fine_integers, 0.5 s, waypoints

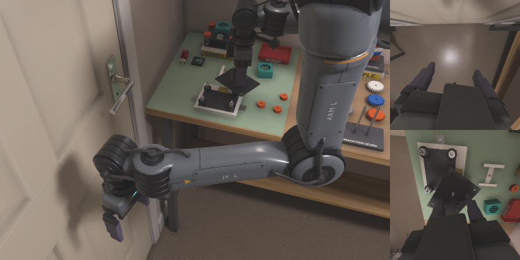R 309 -178 88, 0 -1 -100, 44 -90 1, 50. L 330 380 71, 0 0 -100, 0 -100 0, 94. Base. Camera -23 729 852, 33 -61 -72, -88 -47 0
30876,-17771,8833,30545,7032,-18,5003,33017,37990,7052,-31410,3,-3,9400,0,0,0

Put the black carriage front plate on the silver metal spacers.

34767,-13460,8433,28282,13624,-20,3920,33024,37991,7054,-31416,2,-1,9400,1,1,0
